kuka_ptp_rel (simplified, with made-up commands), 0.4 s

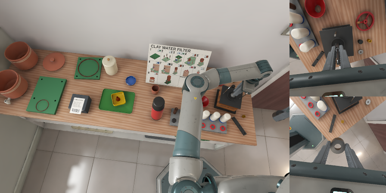R joints 109 63 -90 137 108 -95 40, 403 -294 978, 0 0 -100, 57 -82 0, 49. L joints 88 -7 -89 72 87 -90 -30, 588 -175 847, 0 0 -100, 94 -33 0, 13. Torso joints 611. Base. Camera 140 375 1827, 40 0 -92, -1 -100 0

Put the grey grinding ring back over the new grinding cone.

R: GRIP(38.7)
L: PTP_REL {A1 -1.33, A2 -0.04, A3 -0.63, A4 -0.29, A5 -1.11, A6 0.84, A7 -0.19}
L: GRIP(0.5)
